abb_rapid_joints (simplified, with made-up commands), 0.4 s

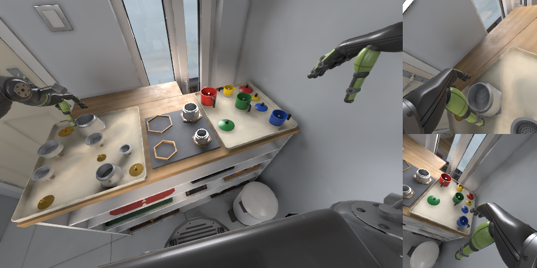R joints 47 93 -2 116 97 -96 26, 344 -409 313, 0 0 -100, 100 0 0, 96, tips 15 -12 123, 21 106 124, 4 106 125, -13 107 122, -28 104 102. L joints 87 56 -84 67 79 -55 14, 634 417 104, 2 -1 -100, -100 0 -2, 96, tips 15 13 123, 23 -104 125, 6 -106 126, -10 -40 66, -21 -39 60. Torso joints 407. Base. Camera 97 -16 501, 62 -13 -77, -20 -98 0
T_ROB_R: MoveAbsJ [46.6,93.3,-1.7,116.4,96.5,-95.6,26.4], v10, fine, tool0;
T_ROB_R: g_MoveTo 96.0;
T_ROB_R: Set_thumb [14.9,-12.0,123.1];
T_ROB_R: Set_index [21.1,105.6,124.2];
T_ROB_R: Set_middle [3.9,106.3,125.3];
T_ROB_R: Set_ring [-12.6,106.7,121.6];
T_ROB_R: Set_little [-28.2,104.4,102.2];
T_ROB_L: MoveAbsJ [87.0,56.0,-84.3,67.4,79.3,-55.0,13.7], v10, fine, tool0;
T_ROB_L: g_MoveTo 96.0;
T_ROB_L: Set_thumb [14.9,12.6,122.8];
T_ROB_L: Set_index [23.4,-104.0,124.9];
T_ROB_L: Set_middle [6.4,-106.3,125.6];
T_ROB_L: Set_ring [-9.8,-40.4,66.2];
T_ROB_L: Set_little [-21.4,-38.7,59.8];
Set_torso [407.0];
Set_base [0.0,0.0,0.0];

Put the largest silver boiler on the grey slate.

T_ROB_L: MoveAbsJ [86.8,56.0,-84.3,67.6,78.9,-54.7,14.0], v10, fine, tool0;
T_ROB_L: Set_thumb [14.8,12.7,122.8];
T_ROB_L: Set_index [23.5,-105.9,124.7];
T_ROB_L: Set_middle [6.2,-107.1,125.4];
T_ROB_L: Set_ring [-9.8,-40.5,66.3];
T_ROB_L: Set_little [-21.2,-38.6,59.8];
